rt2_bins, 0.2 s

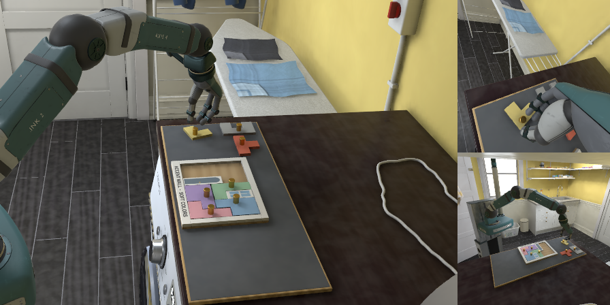R 683 249 1110, -35 8 -93, 94 6 -35, 20, tips 15 29 125, 24 64 126, 6 64 125. Base. Camera -24 -808 1809, 52 67 -53, 81 -59 5

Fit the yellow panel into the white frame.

0 130 131 123 128 128 128 202 128 128 128 128 128 128 128 128 128 128 128 128
